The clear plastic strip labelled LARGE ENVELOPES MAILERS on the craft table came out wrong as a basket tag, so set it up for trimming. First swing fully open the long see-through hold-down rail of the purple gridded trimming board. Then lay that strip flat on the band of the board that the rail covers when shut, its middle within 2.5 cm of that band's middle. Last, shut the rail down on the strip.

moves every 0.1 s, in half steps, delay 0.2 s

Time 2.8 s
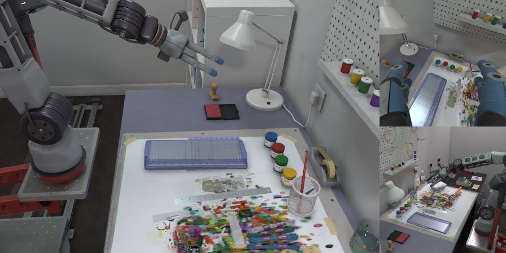C537 R513617479581554523538483409126t518426647i518574647m482574647r482426647e372556464

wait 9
R499502498498500501500
R493518497491496504500t500504500i500496500m500496500r500504500
R485536493483492510500t500507500i500493500m500493500r500507500
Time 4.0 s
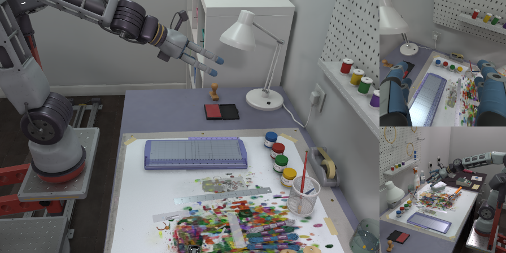C537 R513617479581554523538483409126t518426647i518574647m482574647r482426647e372556464

R479558491475488516500t500510500i500490500m500490500r500510500
R473570487467486519500t500510500i500490500m500490500r500510500
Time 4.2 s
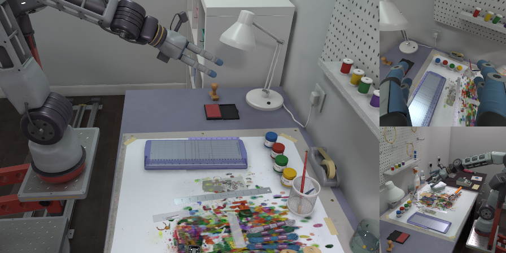C537 R512619478579557523540480410126t518428647i518571647m482571647r482429647e372556464

R471578487464484521500t500509500i500490500m500490500r500510500
R469580485462482523500t500507500i500489500m500489500r500511500
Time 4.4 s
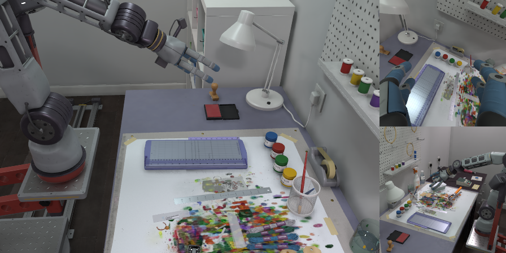C537 R510625477575563520545474415114t518435647i518565647m482565647r482435647e373556464

R471580487462482523500t500505500i500489500m500489500r500511500
R472576488464484521500t500505500i500489500m500489500r500511500
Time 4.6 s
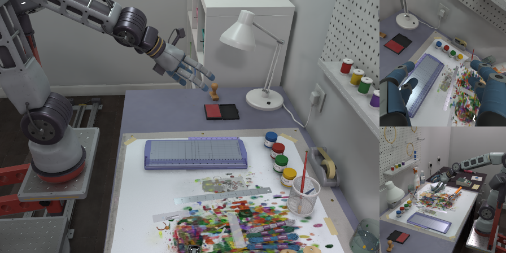C537 R507633476569571516552467421102t518441647i518559647m482559647r482441647e375555464

R476564490468488518500t500506499i500489498m500489498r500511498
R481548491475490513500t500507500i500489494m500489494r500511494
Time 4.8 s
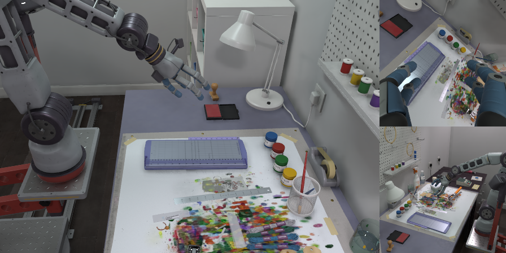C537 R503644474561579508561460432090t518445647i518550647m482550647r482450647e379555463

R489526495486494508500t500508499i500489489m500489489r500511489
Rt500509497i500490486m500490486r500510486
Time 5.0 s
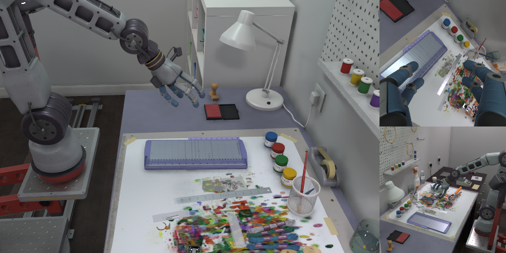C537 R501648473557582504565458436081t518448647i518545646m482545646r482455646e381555463

R500500500t500509494i500490489m500490489r500510489
Rt500509491i500490494m500490494r500510494
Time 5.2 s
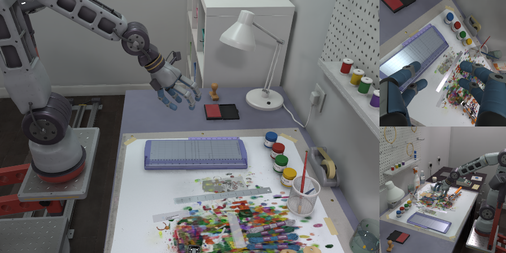C537 R500650473555583502567457439068t518453646i518537639m482537639r482463639e382554463

Rt500509488i500490498m500490498r500510498
Rt500510490r500510500 B500502500
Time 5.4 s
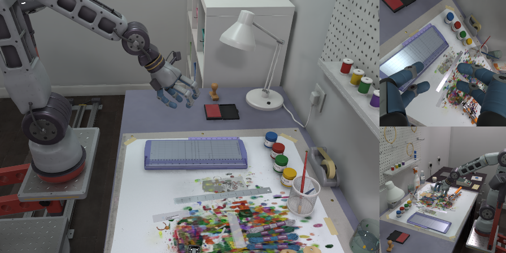C537 R500650473555583502567457439053t518461641i518530631m482530631r482470631e382554463

Rt500509494i500495500m500495500r500505500 B500508500
R500500500t500508498i500495500m500495500r500505500 B500518500
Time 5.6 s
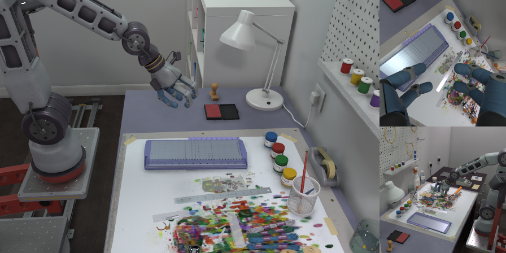C537 R500650473555583502567457439044t518466635i518525631m482525631r482475631e382554463

Rt500506499 B500530500
Rt500505500 B500542500
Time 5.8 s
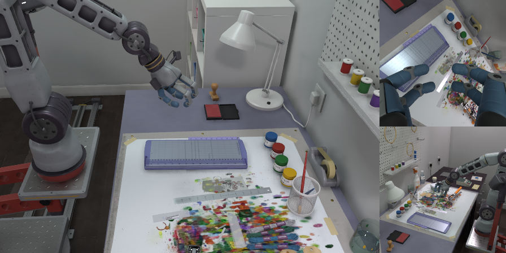C537 R500650475555583502567457439034t518472631i518522631m482522631r482479631e382554466

Rt500506500 B500551500
Rt500503499i500497498m500497498r500503498 B500559499
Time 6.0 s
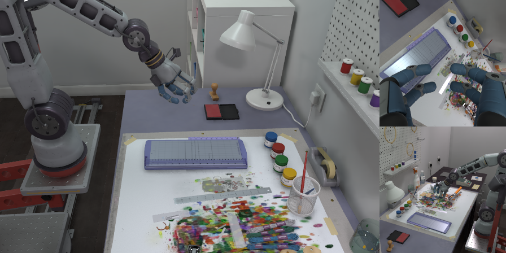C537 R499650481555583502567457439029t518475631i518520631m482520631r482480631e382554469

Rt500500499i500499500m500499500r500500499 B500565499
Rt500502500r500499500 B500569499
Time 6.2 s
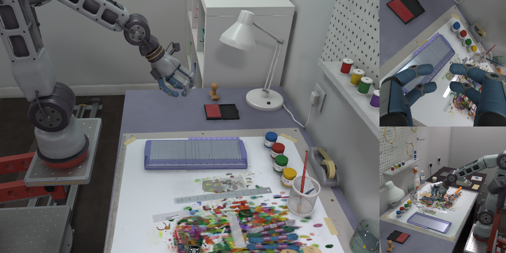C537 R499650492555583502567457439025t518478631i518519631m482519631r482481631e381554479

Rt500503499i500496499m500496499r500503499 B500571500
Rt500502500i500501500m500501500r500499500 B500572500
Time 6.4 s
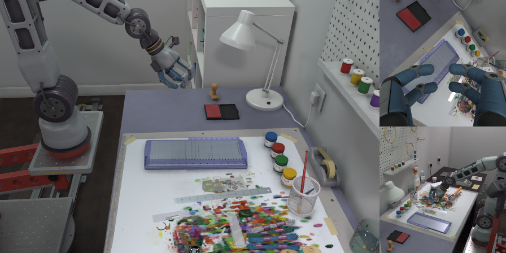C537 R498650505555583502567457439024t518478630i518518630m482518630r482482630e380554492

Rr500499500 B499570500
Rt500500501r500498501 B499567499
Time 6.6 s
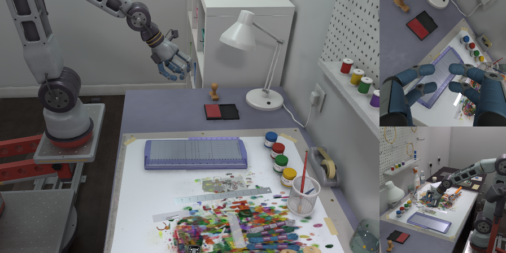C537 R496650523555583502567457439020t518481630i518517630m482517630r482483630e379554513

B500561499
B500554500
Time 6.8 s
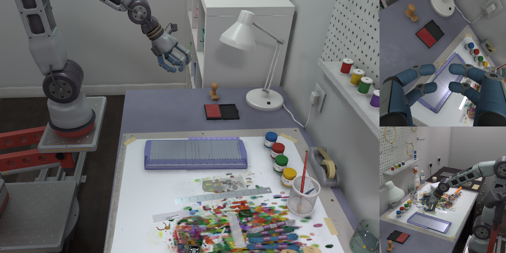C537 R495650533555583502567457439022t518481630i518518630m482518630r482481630e378554521

B500545500
B500535500
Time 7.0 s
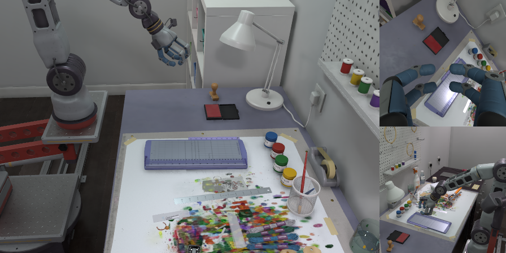C537 R495650545555583502567457439022t518481631i518519630m482519630r482481630e377554533

B500524500
B500513500
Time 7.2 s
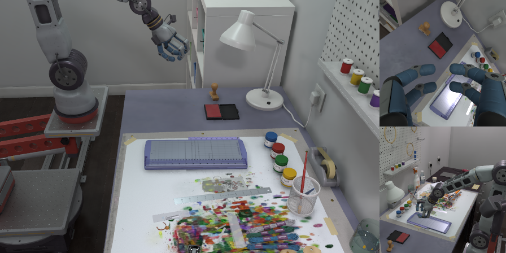C537 R494650554555583502567457439022t518481631i518519630m482519630r482481630e376554543

hold
hold
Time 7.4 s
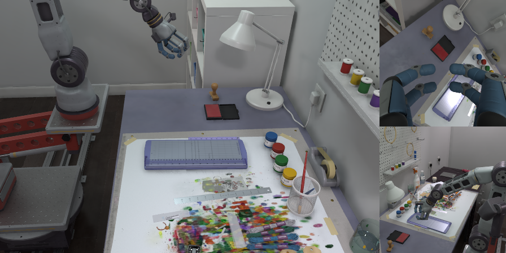C537 R494650559555583502567457439022t518481631i518519630m482519630r482481630e376554549

hold
hold
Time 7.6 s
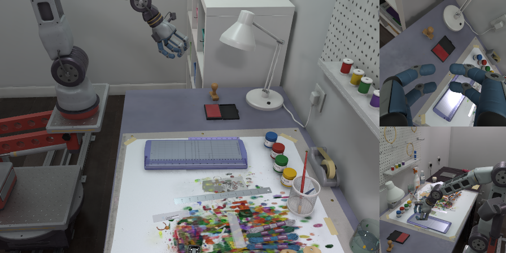C537 R494650559555583502567457439022t518481631i518519630m482519630r482481630e376554550

hold
R494508485495498504500
R489516468492494506500
